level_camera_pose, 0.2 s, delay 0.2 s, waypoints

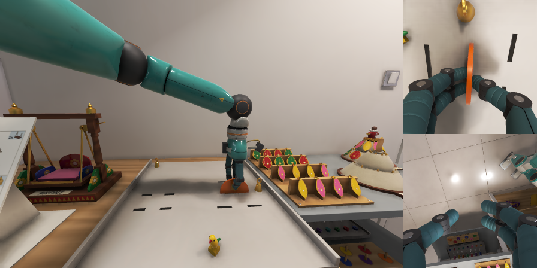R 466 -40 -207, 0 100 2, -100 0 9, 29, tips 0 -24 145, 12 23 146, -12 23 147. L 104 236 384, 0 100 0, 6 0 -100, 1, tips 0 9 145, 12 -9 146, -12 -9 146. Base. Head 46 11. Camera 287, 0 20 98, 100 0 0
R617490198500600502400500509029t500500500i500500500m500500500 L526559346500600500506500400001t500500500i500500500m500500500 B500500500 E500500

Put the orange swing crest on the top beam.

R616490198500600502400500509029 L526557346500600499505499400000t500485492i500511495m500512494 E499500
